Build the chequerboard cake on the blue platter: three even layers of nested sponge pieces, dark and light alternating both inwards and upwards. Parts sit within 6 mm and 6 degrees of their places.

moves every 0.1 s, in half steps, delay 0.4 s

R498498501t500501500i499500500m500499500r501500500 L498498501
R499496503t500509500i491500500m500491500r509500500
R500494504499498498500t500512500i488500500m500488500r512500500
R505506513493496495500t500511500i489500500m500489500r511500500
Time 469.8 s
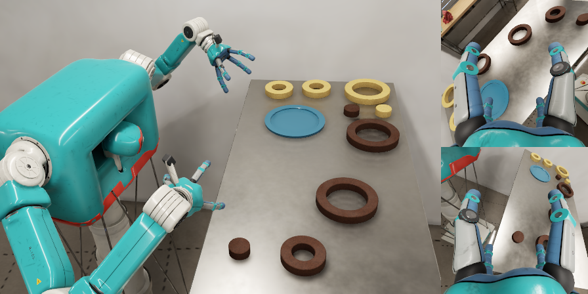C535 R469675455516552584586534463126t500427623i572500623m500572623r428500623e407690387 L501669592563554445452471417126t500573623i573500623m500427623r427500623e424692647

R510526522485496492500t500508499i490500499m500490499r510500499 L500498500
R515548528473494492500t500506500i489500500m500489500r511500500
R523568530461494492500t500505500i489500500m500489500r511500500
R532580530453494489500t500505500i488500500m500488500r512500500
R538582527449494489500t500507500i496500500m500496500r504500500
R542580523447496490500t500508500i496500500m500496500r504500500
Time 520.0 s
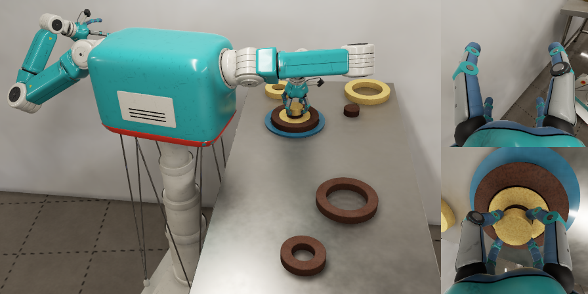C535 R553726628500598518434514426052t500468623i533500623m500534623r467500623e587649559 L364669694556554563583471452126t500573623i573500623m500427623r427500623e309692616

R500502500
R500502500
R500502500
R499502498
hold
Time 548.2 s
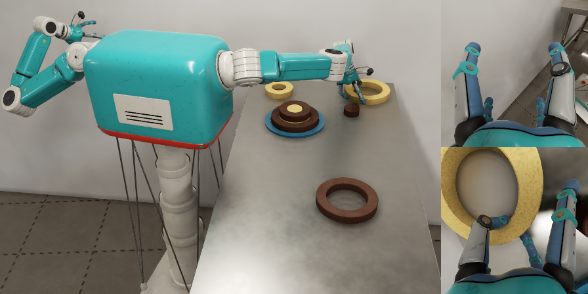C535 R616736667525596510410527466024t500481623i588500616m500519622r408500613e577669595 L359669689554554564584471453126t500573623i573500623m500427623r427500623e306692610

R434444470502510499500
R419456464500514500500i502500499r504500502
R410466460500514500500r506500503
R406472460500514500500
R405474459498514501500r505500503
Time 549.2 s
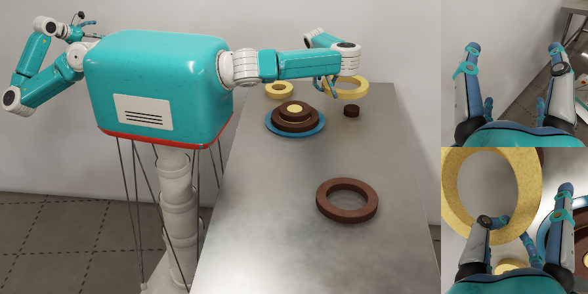C535 R585719653527596506405527482024t500481623i584500618m500519622r422500621e583657580 L359669689554554564584471453126t500573623i573500623m500427623r427500623e306692610

R406474460497514499500
R406474460499514498500
R406478460500514500500e489504538
R408486461500514500500e488490545
R420502466500512500500e485498547
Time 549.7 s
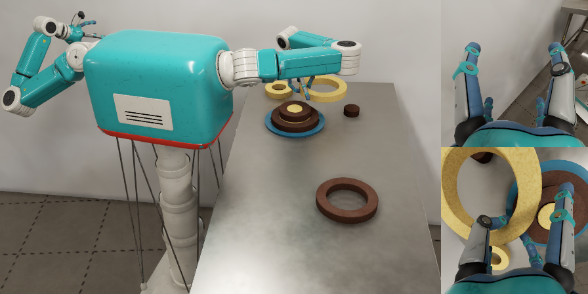C535 R560713642527596500404527495024t500481623i584500618m500519622r425500622e584656579 L359669689554554564584471453126t500573623i573500623m500427623r427500623e306692610

R438520474502510499500e487506539
R464530483502508499500e491508525
R484528491e494506515
R495518496e499508503
hold
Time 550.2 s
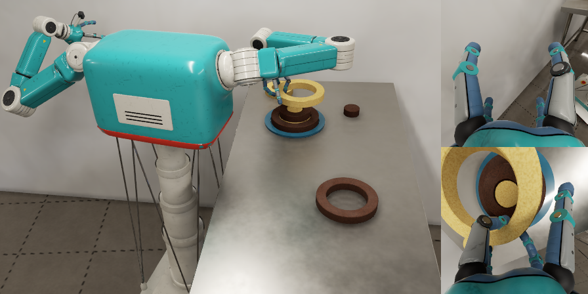C535 R537711632527596498404528506024t500481623i584500618m500519622r425500622e581656589 L359669689554554564584471453126t500573623i573500623m500427623r427500623e306692610

R500498500
hold
hold
hold
hold
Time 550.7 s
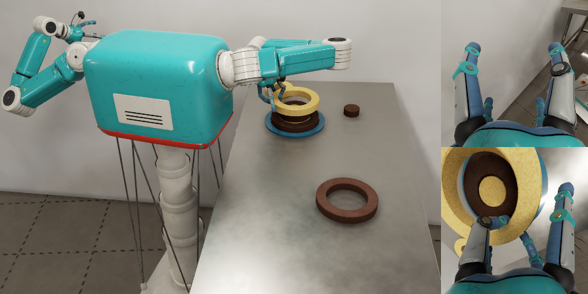C535 R534716630527596498404527509024t500481623i584500618m500519622r425500622e580658592 L359669689554554564584471453126t500573623i573500623m500427623r427500623e306692610

hold
R501502497
R500506496
R502508495
R500506496
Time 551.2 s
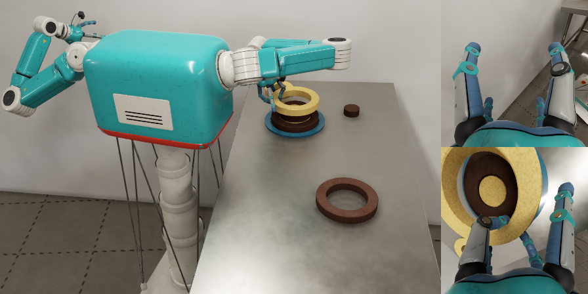C535 R534716631527596497404527509024t500481623i584500618m500519622r425500622e580658592 L359669689554554564584471453126t500573623i573500623m500427623r427500623e306692610

R500508496
R499508498
R499508498
R499508498
R499508498
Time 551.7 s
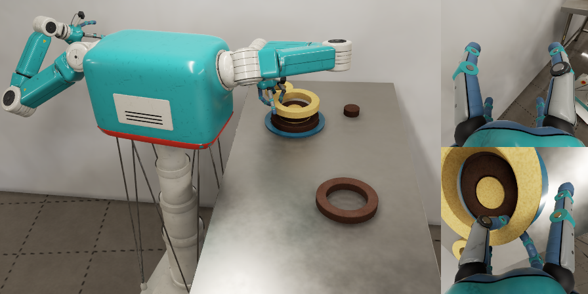C535 R534719630527596497404528509024t500481623i584500618m500519622r425500622e580659592 L359669689554554564584471453126t500573623i573500623m500427623r427500623e306692610

R500508500
R500508500
R500508500
R499508498
R499508498
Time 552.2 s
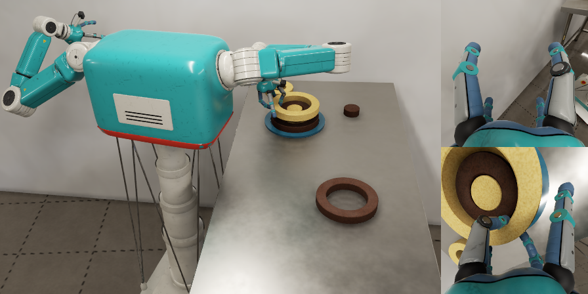C535 R534722630527596497404527509024t500481623i584500618m500519622r425500622e580661591 L359669689554554564584471453126t500573623i573500623m500427623r427500623e306692610

R502504499
R500496500
hold
hold
hold
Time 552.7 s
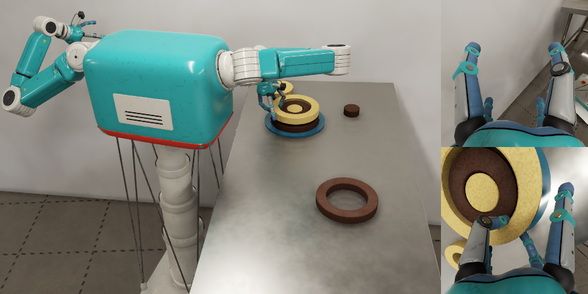C535 R534725630527596497404528509024t500481623i584500618m500519622r425500622e579663592 L359669689555554564584471453126t500573623i573500623m500427623r427500623e306692610

hold
hold
R499498498t500516491m500480489
Rt500514493i499500500m500482491
Rt500497503i496500502m500500502
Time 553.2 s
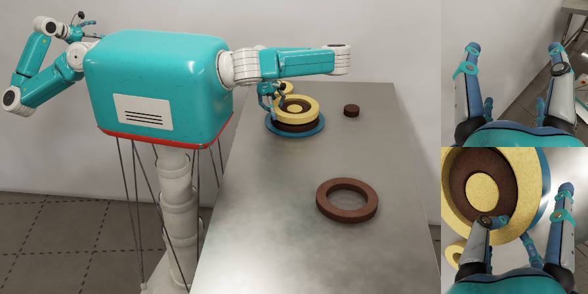C535 R534725630527596497404527509024t500481623i584500618m500519622r425500622e579663592 L359669689554554564584471453126t500573623i573500623m500427623r427500623e306692610

Rt500474506i493500504m500525506r501500501
Rt500454502i491500504m500543504r502500501
R502500499t500457498i492500503m500543500
Rt500471495m500534495
Rt500486496m500520495
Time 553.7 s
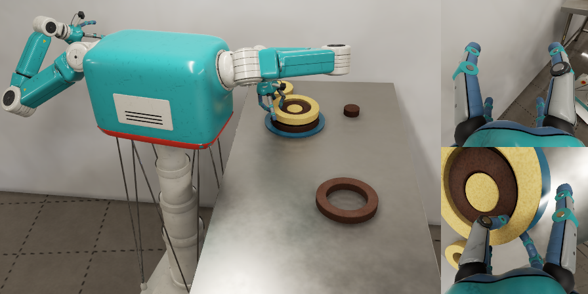C535 R534724630528596498404528509027t500479625i582500619m500520624r425500622e579663592 L359669689555554564584471453126t500573623i573500623m500427623r427500623e306692610

Rt500493498
hold
Ri499500500m500501499r502500500
R500486500500502500500t500511500i490500501m500492500r510500501
R503470501t500512500i487500500m500489500r513500500
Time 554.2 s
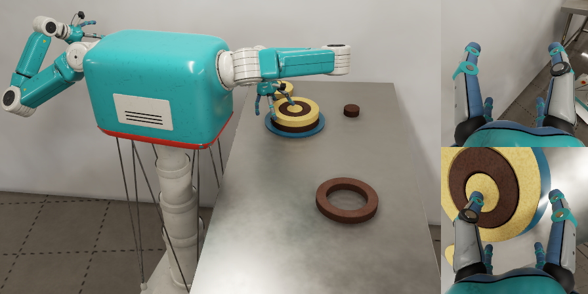C535 R534725630528596497404528509126t500430624i573500623m500570624r427500623e579663592 L359669689555554564584471453126t500573623i573500623m500427623r427500623e306692610

R519454501506504503500t500511500i488500500m500489500r512500500
R542446502515508508500t500507499i490500499m500490499r511500499
R564454501524508510500t500506500i489500500m500490500r511500500
R578472501529508511500t500505500i488500500m500489500r512500500
R586486503532508508500t500505500i489500500m500489500r511500500
